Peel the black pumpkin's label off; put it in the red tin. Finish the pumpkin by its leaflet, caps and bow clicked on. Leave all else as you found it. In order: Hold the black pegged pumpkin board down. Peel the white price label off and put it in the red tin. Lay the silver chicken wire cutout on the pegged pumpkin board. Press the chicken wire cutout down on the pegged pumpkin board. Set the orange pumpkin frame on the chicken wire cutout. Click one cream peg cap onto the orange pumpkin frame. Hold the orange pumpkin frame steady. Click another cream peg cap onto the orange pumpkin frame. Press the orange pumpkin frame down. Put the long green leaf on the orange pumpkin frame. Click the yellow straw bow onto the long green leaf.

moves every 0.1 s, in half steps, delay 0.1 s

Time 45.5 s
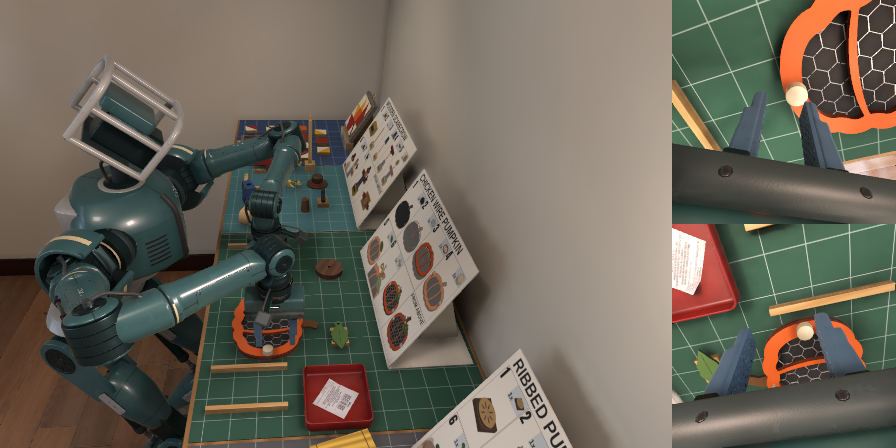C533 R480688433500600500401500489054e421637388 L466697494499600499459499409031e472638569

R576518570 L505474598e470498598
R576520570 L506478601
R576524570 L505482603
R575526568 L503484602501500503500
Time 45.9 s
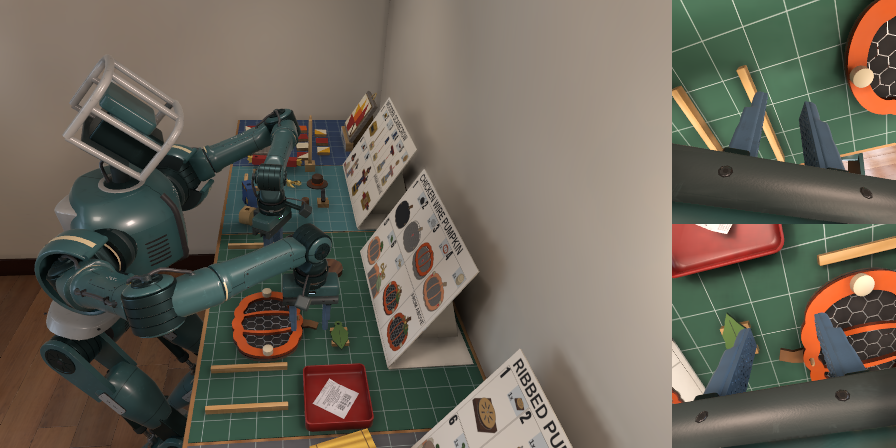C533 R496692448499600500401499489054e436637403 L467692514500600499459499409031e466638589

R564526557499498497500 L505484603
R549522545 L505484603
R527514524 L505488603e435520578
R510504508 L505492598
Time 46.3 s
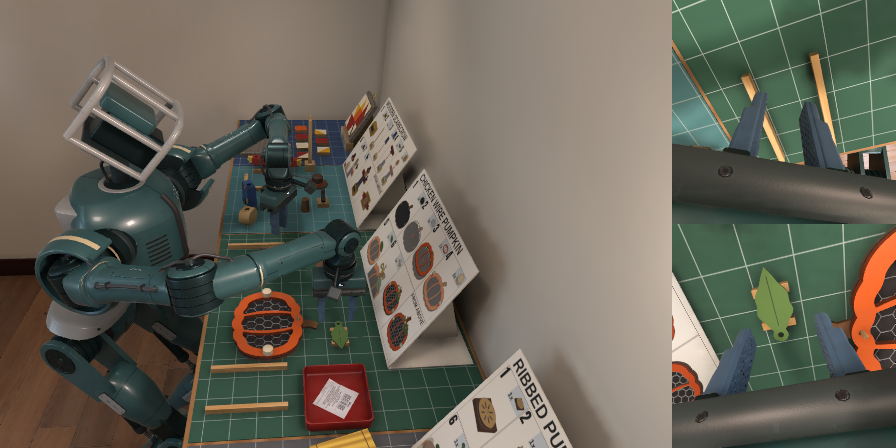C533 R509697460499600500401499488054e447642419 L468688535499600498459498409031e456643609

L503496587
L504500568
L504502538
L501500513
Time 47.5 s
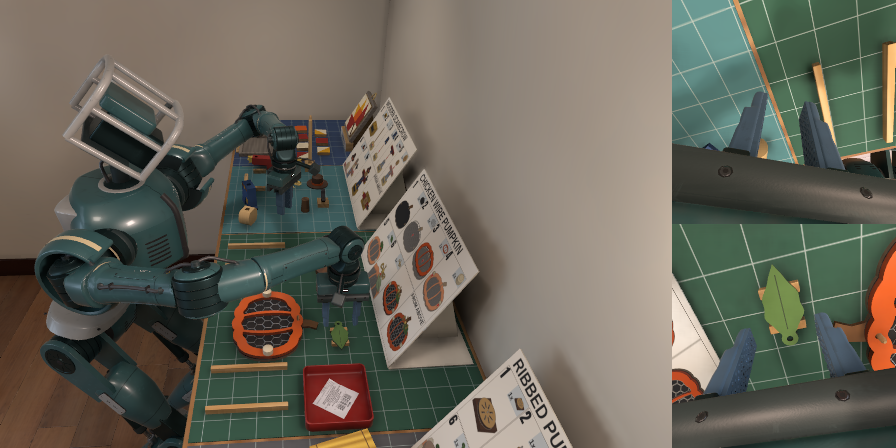C533 R511702459500600501401500489054e448644420 L470687555499600499460499408031e442649623

R501536492e501510496
R501524496
hold
R498504499
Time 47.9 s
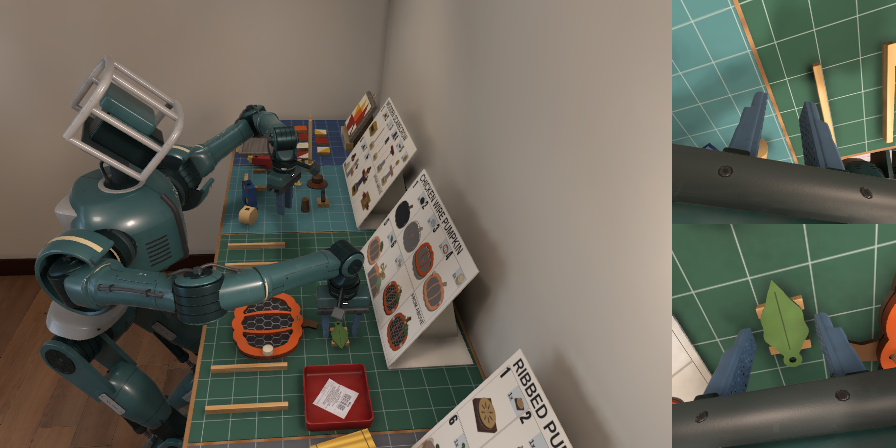C533 R511708458500600501401500490054e448647418 L470687555499600499460499408031e443649623

hold
R500500500500500500460
R502500501500500500460
R500500500500500500460
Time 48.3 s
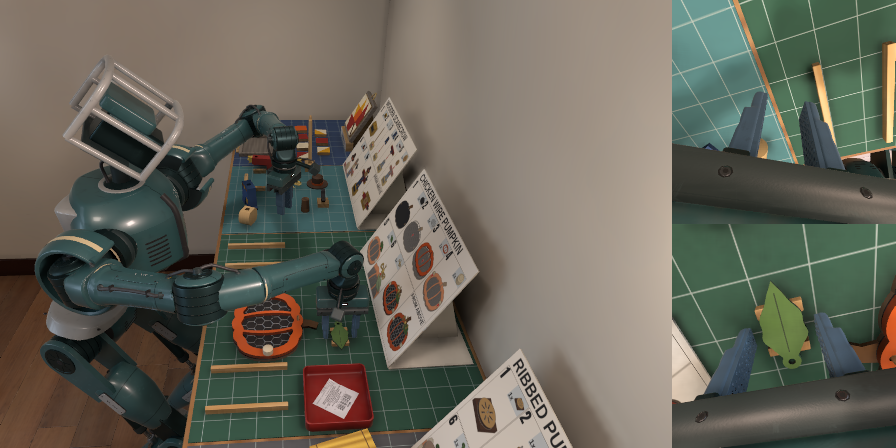C533 R511709458500600501401500490049e448647418 L470687555499600499460499408031e443649623

R500500500500500500460
R500500500500500500490
R500500500500500500490
R500502500500500500490
hold
hold
R500500500
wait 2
R498482499
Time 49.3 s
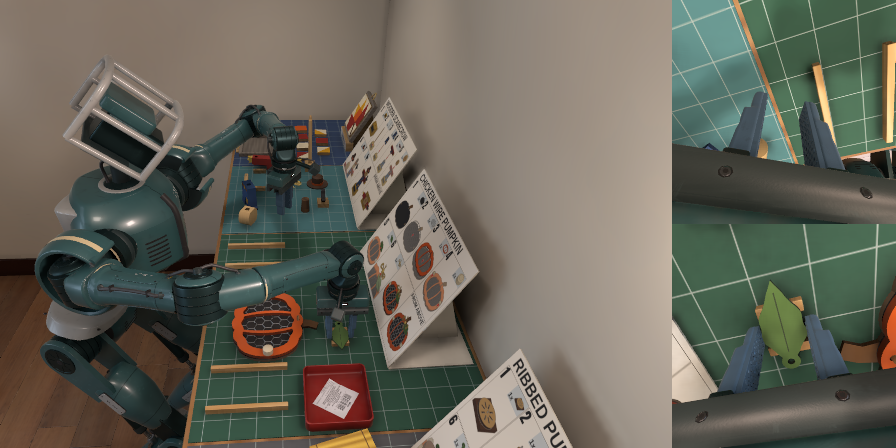C533 R511709458500600501400500490039e448647418 L470687555499600499460499408031e443649623

R491462501500502500500
R470454501500508500500
R445460502498514499500
R422474502498518499500
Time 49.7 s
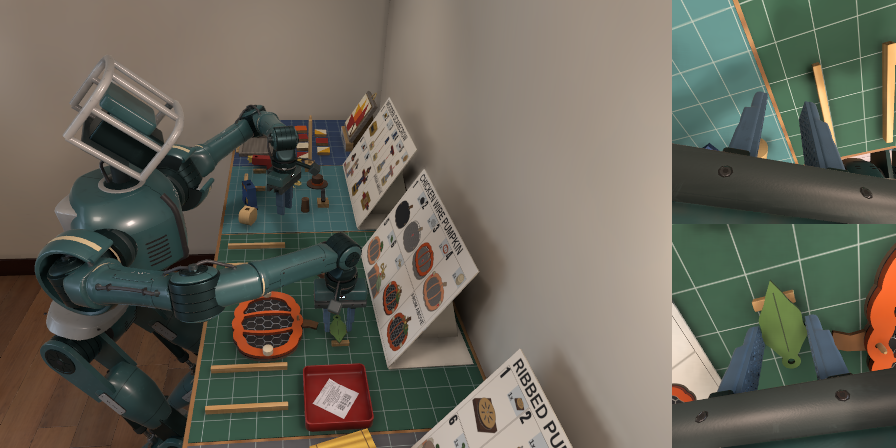C533 R508703458500600501400500492039e446643416 L470687555499600499460499408031e443649623

R409488503499522502500
R413500503499522502500
R430504503499518502500
R461502502
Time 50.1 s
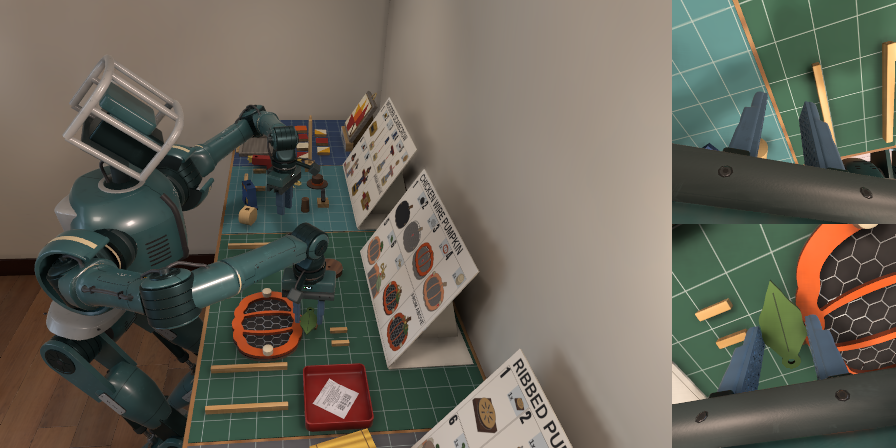C533 R491699459501600500400501507039e439638406 L470687555499600499460499408031e443649623

hold
hold
hold
R497508501500502500500
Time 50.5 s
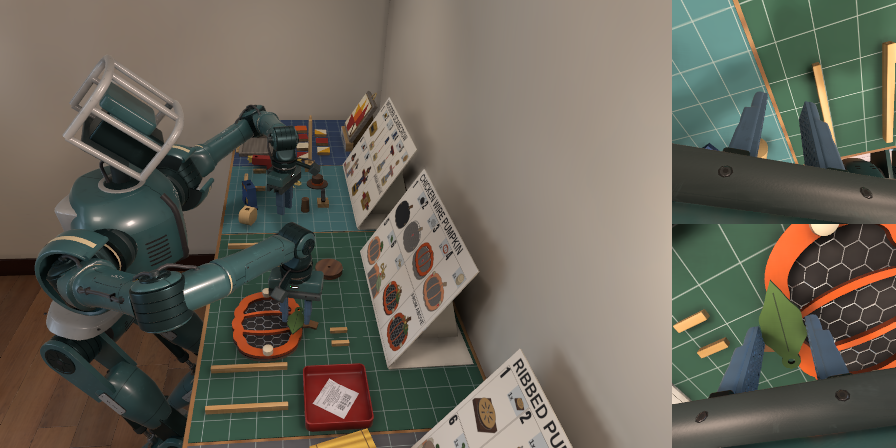C533 R486700459500600500401500511039e437637404 L470687555499600499460499408031e443649623

R497516501
R497520501501502498500
R497520501e501502498
R497520501e502502501
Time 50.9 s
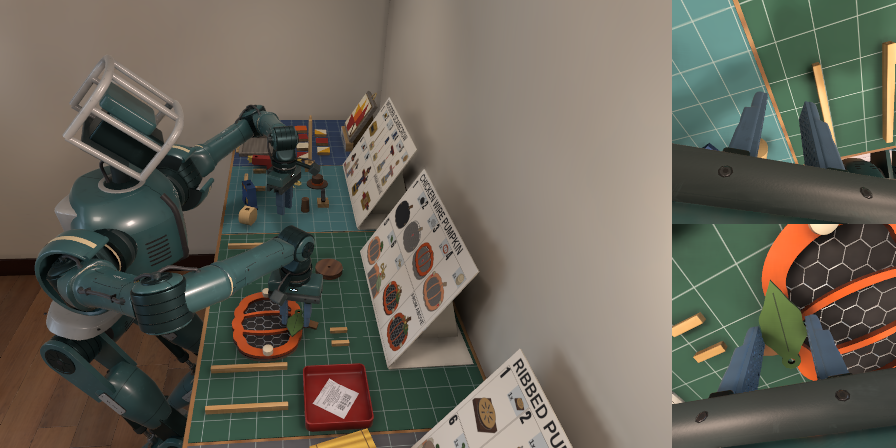C533 R486702460500600500401500512039e437638404 L470687555499600499460499408031e443649623

R500518500e502504501
R500518500
R500514500
R500508500
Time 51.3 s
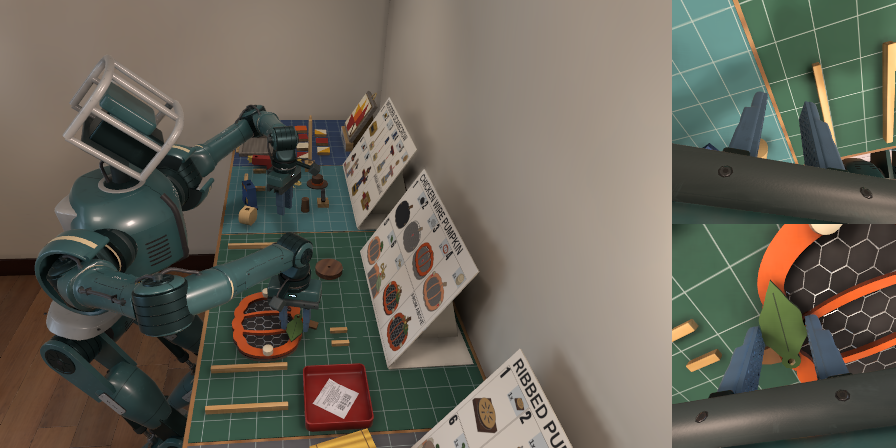C533 R485706460501600501401501512039e437639404 L470687555499600499460499408031e443649623

hold
hold
R500502500500502500510 L501498515500484500505
L498498532500464500500
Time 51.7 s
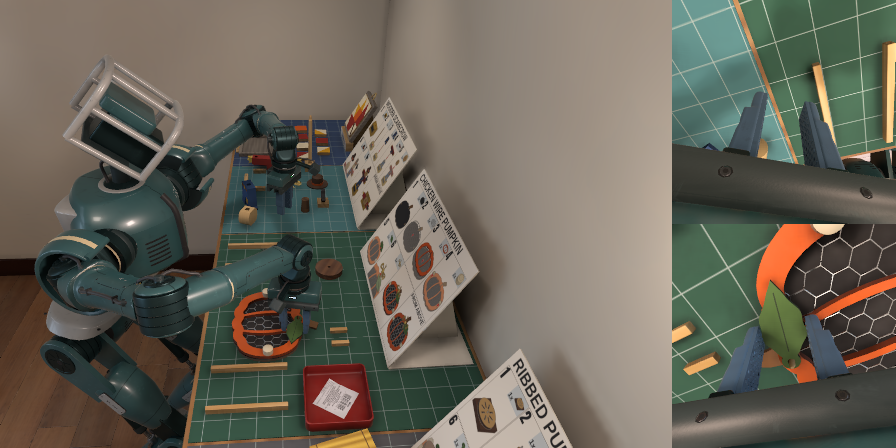C533 R485707460501600501401501512039e438640404 L470687555499600499461499408031e443649623

L496498548500446500500
R499498502 L497498557500436500500
R497484501 L498498561500432500500
R496466499 L498498561502432501500
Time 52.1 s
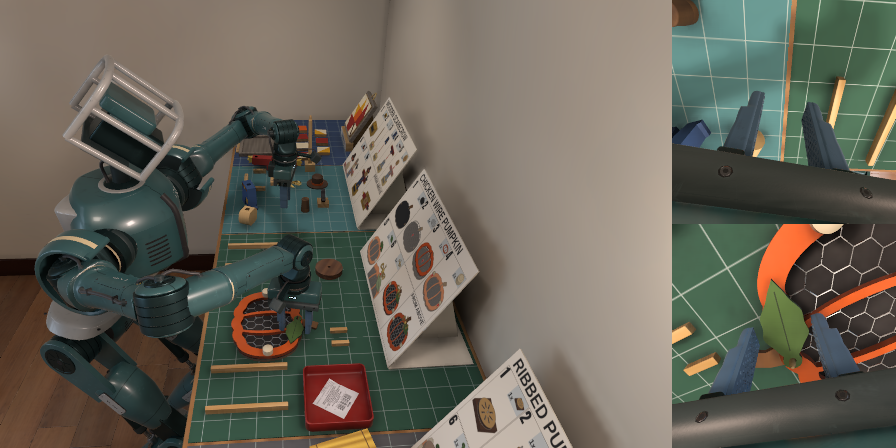C533 R485707460500600501401500513049e438640404 L470687566499600499500499400036e436653628

R483454489 L496500561502432501500
R466450482 L496504561502432501500
R443454471 L496506561502432501500
R428462464 L496508559501432498500
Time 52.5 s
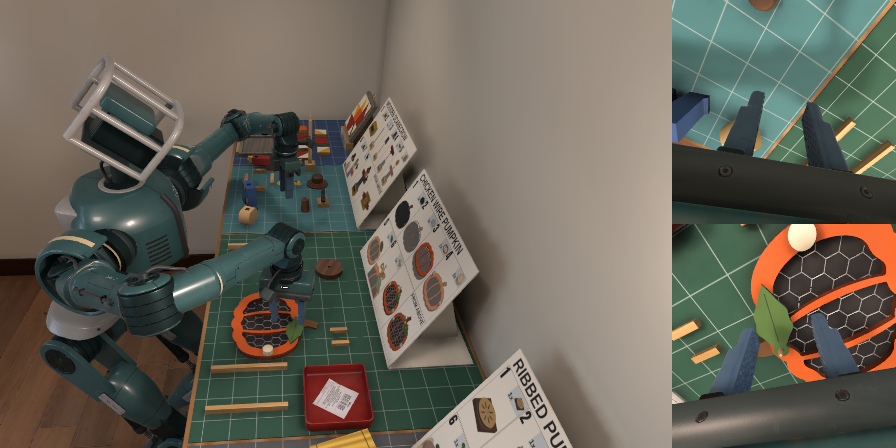C533 R480697457501600501401501513049e434636401 L469687578499600499549499413036e426658633

R420468458e435486447 L496508561501432498500
R418470457e432490448 L498508561502432501500
R418474457e430498449 L498506561502432501500
R418478457501500503500e429506451 L496508561502432501500
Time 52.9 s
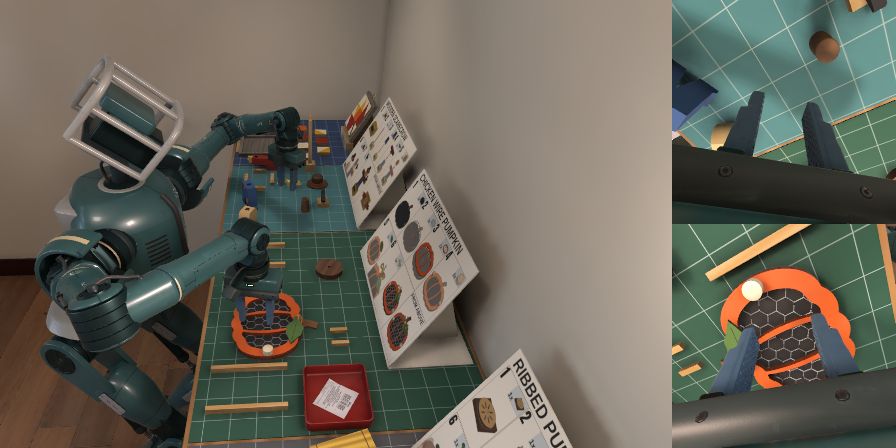C533 R463690449502600501401501513049e420633390 L469689591499600499585500447036e417663636

R426484463 L496508561501432498500
R443490471 L496508561500432500500e470522501
R468496483 L498506561502432501500
L498508561502432501500
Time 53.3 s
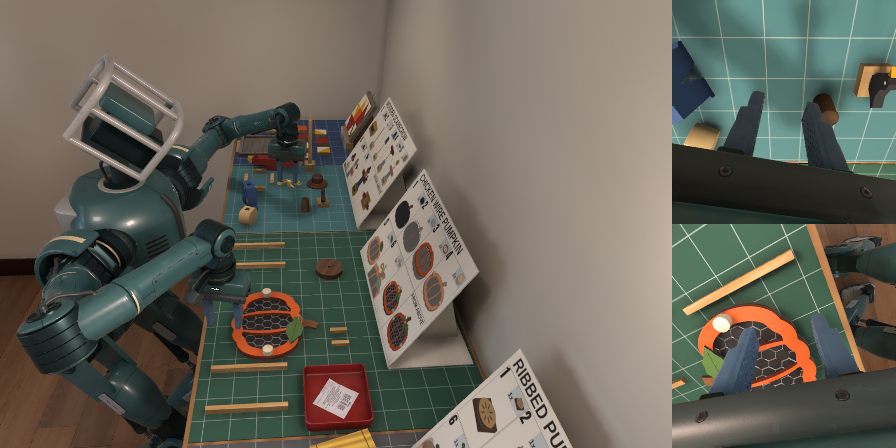C533 R449688442501600501401501513049e407635381 L468690604500600499600500495036e409667637

L496510559502432501500
L496510559502432501500
L498512561503432499500e471498502
L498516561501432498500e467488502
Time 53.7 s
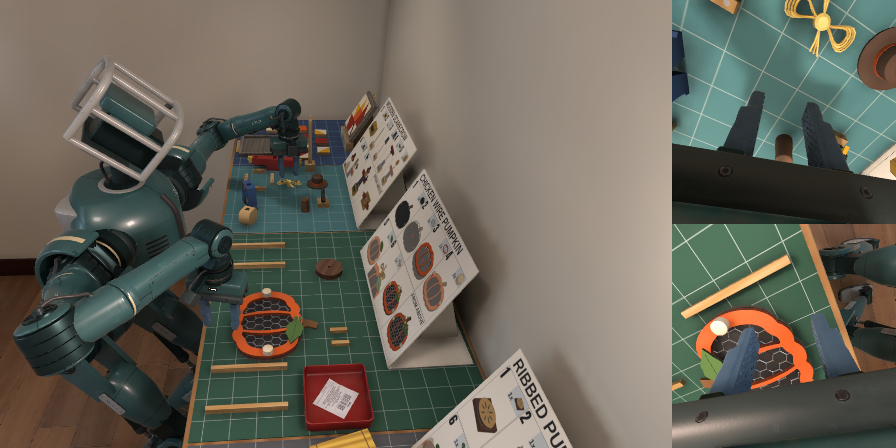C533 R449688442500600501401500513049e405636381 L468692617500600499590501544036e404670637

L496516561500432500500e467480502
L496516559502434501500e473476502
L497514551503442499500e476478501
L497512540503456499500e482486502
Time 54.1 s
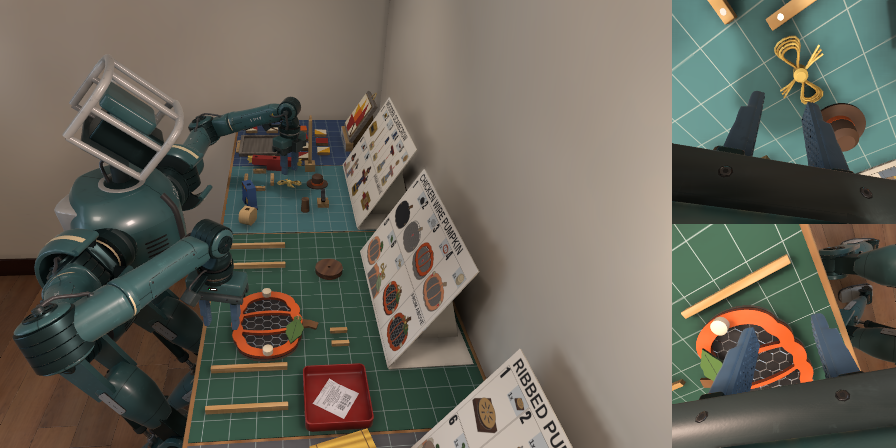C533 R449688442500600501401500513049e406635381 L468696629500600500559500581036e398666638

L498506523500474500500
R500500500
hold
hold
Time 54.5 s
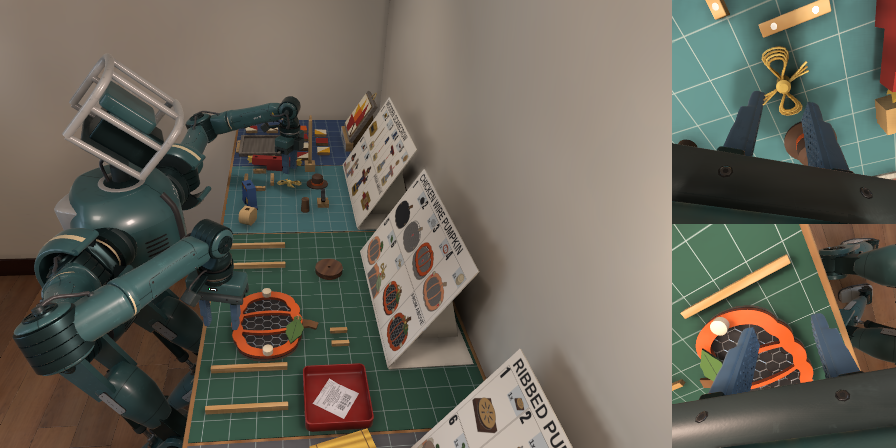C533 R449688442500600501401500513049e406635381 L467697633500600499545501590036e396664638

hold
L500516500
L497532501501500498500
L496542500
L496544500
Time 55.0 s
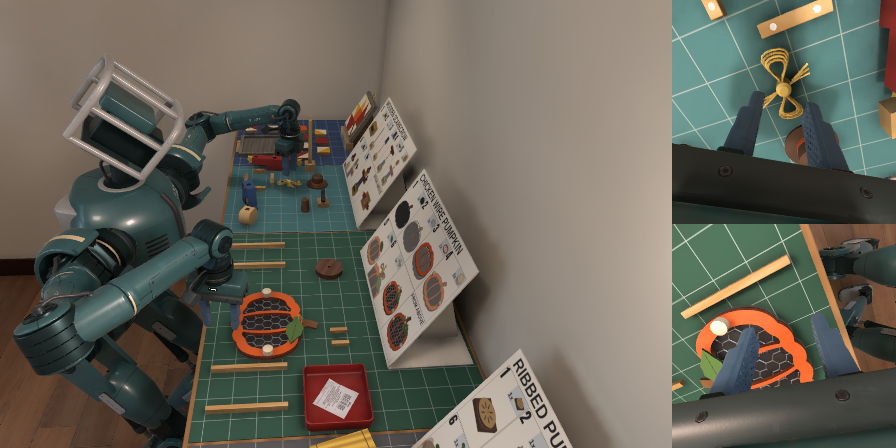C533 R449688442500600501401500513049e406635381 L467700633500600500545500589036e395664638

L497540501500502500500
L499532502
L500522500
L500516500
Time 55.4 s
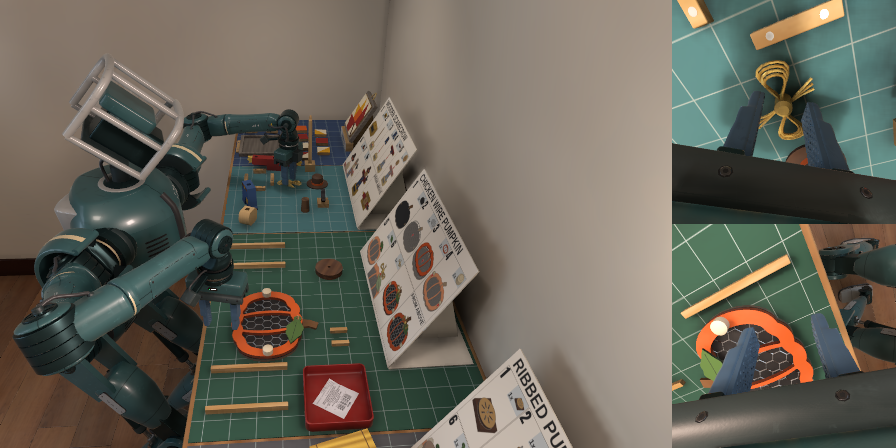C533 R449687442500600501401500513049e406635381 L467708634500600500545500589036e392664637

L500508500
hold
hold
L500500500500500500464
hold
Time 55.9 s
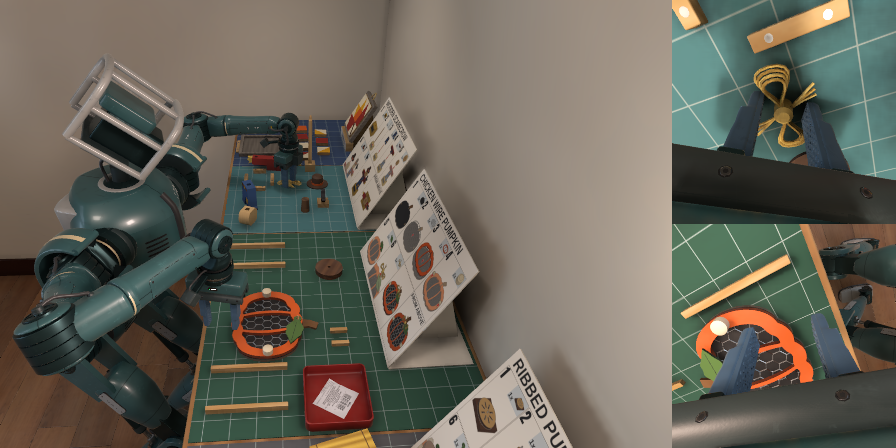C533 R449687442500600501401500513049e406635381 L467710633501600500545500589036e392664637

hold
hold
hold
hold
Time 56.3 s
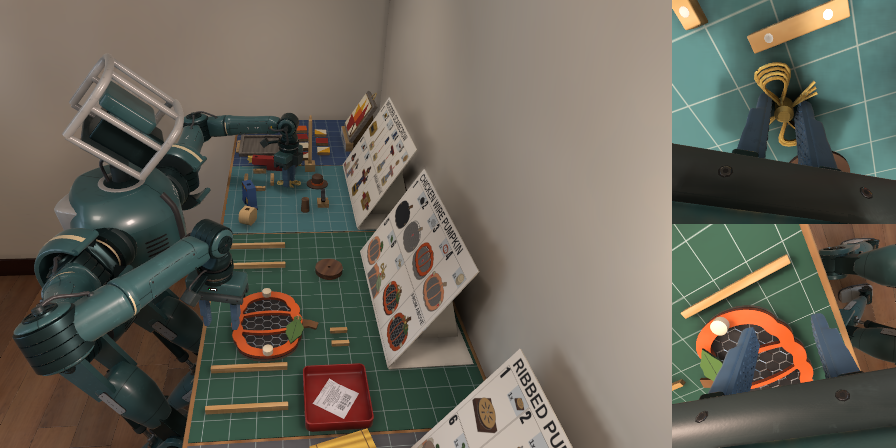C533 R449687442500600501401500513049e406635381 L467710633501600500545500589022e392664637

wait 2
L500478500
L500456496
L504442478500504500500
L507444455500512500500
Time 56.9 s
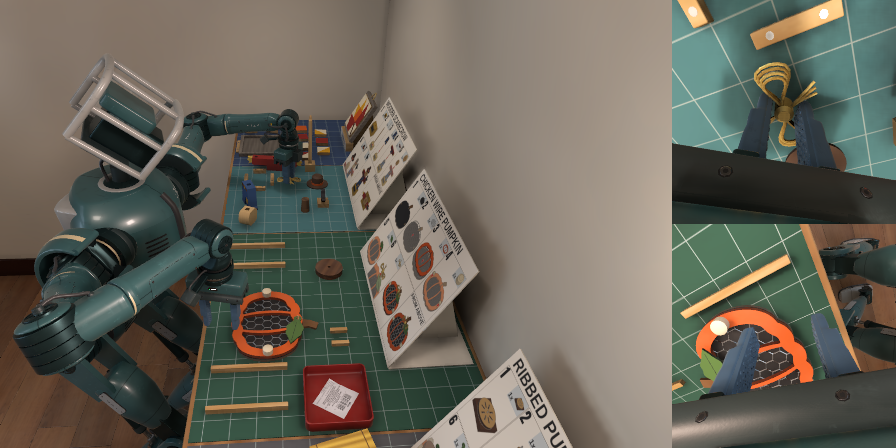C533 R449687442500600501401500513049e406635381 L467706633501600500545500589022e392663637

L511452427500520500500e533506502
L514464404500524500500
L516472393500526500500
L517474391497528501500
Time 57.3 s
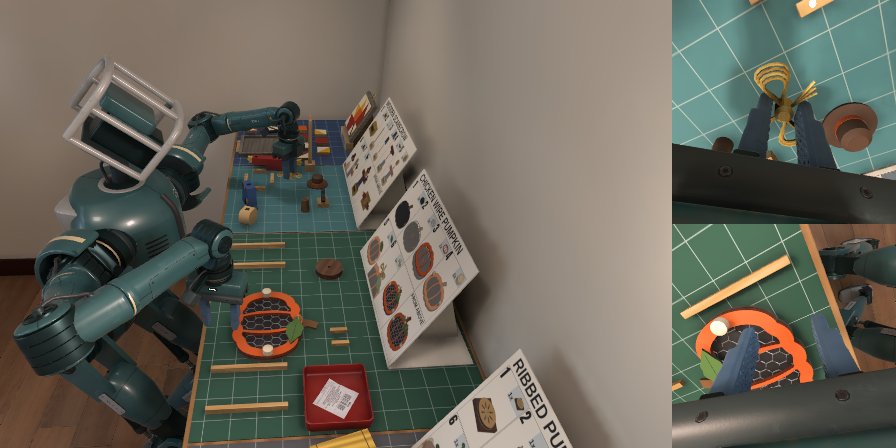C533 R449688442500600501401500513049e406636381 L468696619501600500556499583022e399664638

L516478393497528501500
L517482391498528499500
L516488388500528500500
L516494388500528500500
